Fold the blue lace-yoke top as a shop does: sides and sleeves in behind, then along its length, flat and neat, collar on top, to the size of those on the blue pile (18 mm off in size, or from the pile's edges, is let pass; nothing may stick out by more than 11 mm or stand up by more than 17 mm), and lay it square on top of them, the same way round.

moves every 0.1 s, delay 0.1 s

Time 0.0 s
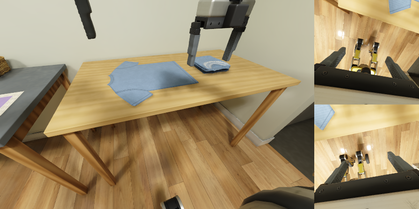C541 R538530331500600500595500533110e593481284 L463509293500600500595500532110e418470239 E481541

hold
E503510
E509535
E517566
E524590
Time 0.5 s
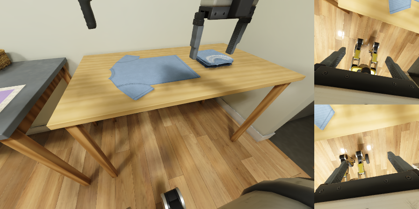C545 R540529331500600500595500531110e594479283 L464508295500600500595500530110e418468242 E482545

E525594
E520577
hold
hold
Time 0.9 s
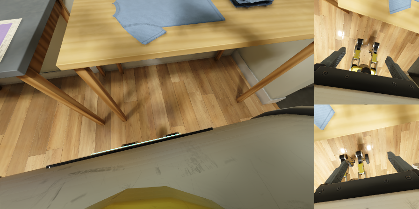C566 R550522332500600500598500521110e599472279 L470501303500600500598500521110e420462255 E488566

hold
hold
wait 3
B500500499
B500500494
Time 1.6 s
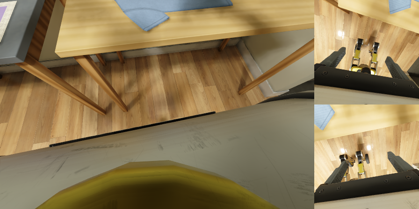C569 R551522332500600500598500520110e600472279 L471500305500600500598500520110e420461257 E488569

B500500486
B500500477
B500500469
R501500500 B500500461
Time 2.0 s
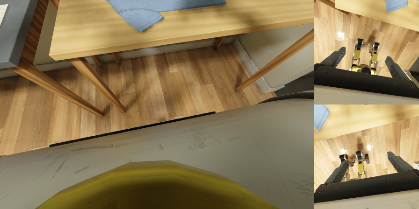C569 R551522332500600500598500520110e599472280 L471500305500600500598500520110e419461256 E488569

L501500500 B500500454
B500500447
B500500440
R500500499 B500500435
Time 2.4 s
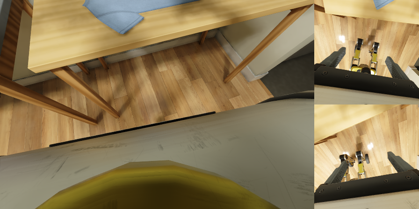C569 R551522332500600500598500520110e599472281 L471500305500600500598500520110e419461255 E488569

B500500430
B500500426
R501500500 B500500422
B500500420
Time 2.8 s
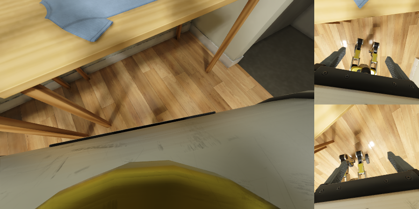C569 R551522332500600500598500520110e598472282 L471500305500600500598500520110e419461254 E488569

B500500418
B500500417
B500500417
B500500418
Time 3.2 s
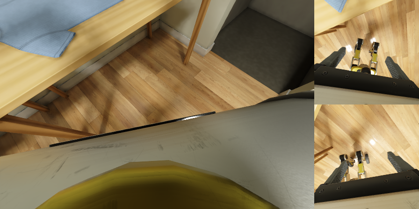C569 R551522332500600500598500520110e598472282 L471500305500600500598500520110e419461254 E488569

B500500420
B500500423
B500500426
B500500430
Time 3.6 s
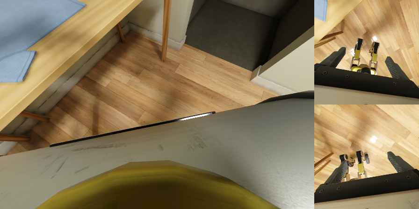C569 R551522332500600500598500520110e599472282 L471500305500600500598500520110e419461254 E488569

B500500435
B500500441
R499500500 B500500448
B500500455
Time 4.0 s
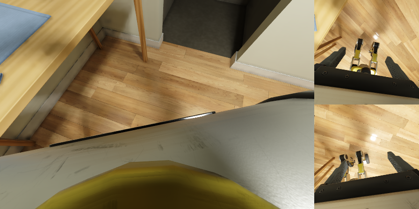C569 R551522332500600500598500520110e599472281 L471500305500600500598500520110e419461255 E488569

B500500462
B500500469
B500500478
B500500486
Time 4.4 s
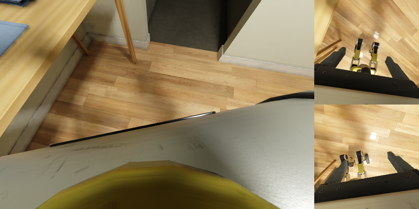C569 R551522332500600500598500520110e599472280 L471500305500600500598500520110e420461256 E488569

R499500501 L499500500
B506500499
B517500501
B531500500
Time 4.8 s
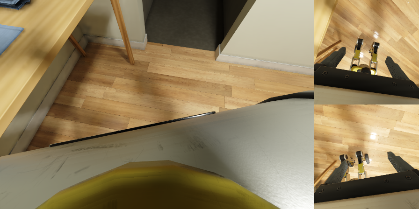C568 R551521332500600500598500520110e600472279 L471500305500600500598500520110e420461256 E488569

B542500500
B551500499
B558500499
B562500500
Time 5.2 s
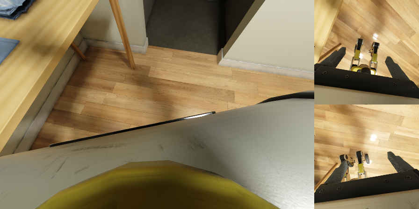C569 R551522332500600500598500520110e600472276 L471500305500600500598500520110e420461254 E488569

B564500500
B564500500
B561500499
B555500500
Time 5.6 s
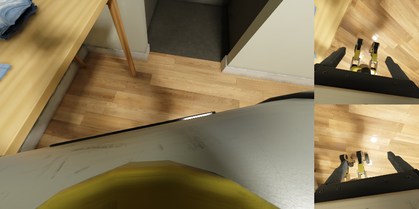C569 R551522332500600500598500520110e600472276 L471500305500600500598500520110e420461253 E488569

R500499499 B547500500
B537500500
B526500500
B514500500
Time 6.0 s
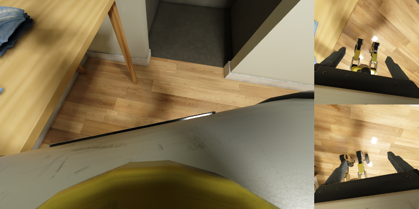C569 R551522332500600500598500520110e600472278 L471500305500600500598500520110e420461255 E488569

B504500502
B499500507
B499500516
B500500525
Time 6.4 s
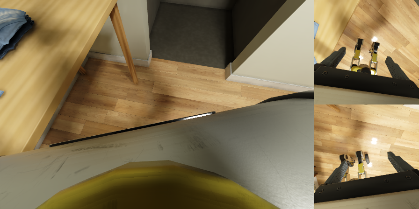C569 R551521332500600500598500520110e600472279 L471500305500600500598500520110e420461257 E488569

R499501501 B501500533
R499500500 L499500500 B501500541
B501500549
B500500556
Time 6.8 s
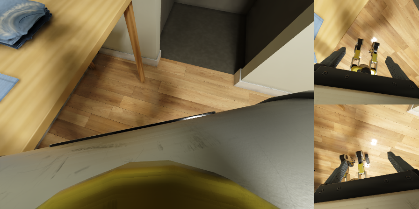C569 R551522332500600500598500520110e600472277 L471500305500600500598500520110e420461258 E488569

B500500561
R499500500 L500500499 B500500567
B500500572
L499500500 B500500576
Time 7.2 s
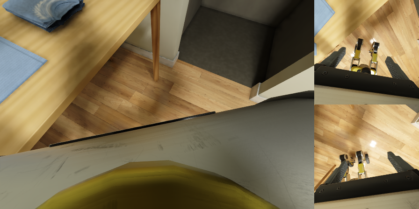C569 R550522332500600500598500520110e601471277 L471500304500600500598500520110e420461259 E488569

R500500500 B500500578
B500500581
B500500582
B500500583
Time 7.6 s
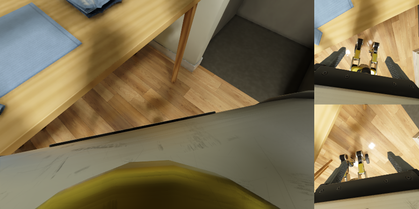C569 R550522332500600500598500520110e601471276 L471500305500600500598500520110e420461259 E488569

B500500582
B500500581
B500500578
B500500575
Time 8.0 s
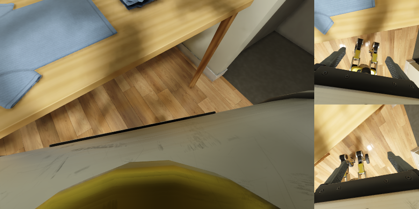C569 R550522332500600500598500520110e601471277 L471500305500600500598500520110e420461259 E488569

B500500571
B500500566
B500500560
B500500554
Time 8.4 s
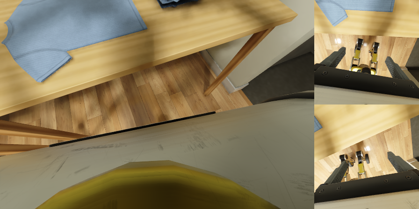C569 R550522332500600500598500520110e600471277 L471500305500600500598500520110e420461258 E488569

B500500547
R501500500 L501500500 B500500540
B500500532
B500500523
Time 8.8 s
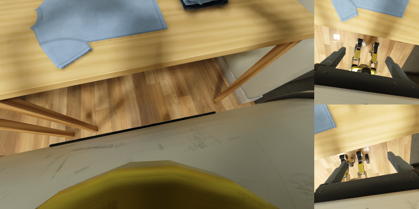C569 R551522332500600500598500520110e600471278 L471500305500600500598500520110e420461258 E488569

B500500515
R501500499
hold
L501500500
